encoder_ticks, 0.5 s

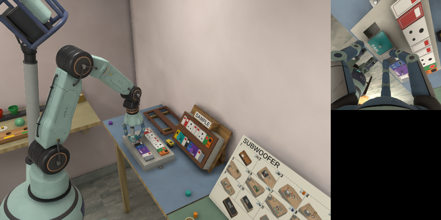R joints -26 11 118 -7 42 89, 351 173 875, 1 0 -100, 53 -85 0, 48, tips 0 -62 147, 15 9 147, -15 9 147. Torso joints 177. Base. Camera 60 -991 1735, 31 80 -51, 93 -38 -2
1757,2170,3390,1964,2520,3058,48,0,-62,147,15,9,147,-15,9,147,177,0,0,2048

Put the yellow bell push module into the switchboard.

1757,2170,3389,1964,2521,3056,39,0,-62,147,9,5,147,-9,5,147,177,0,0,2048
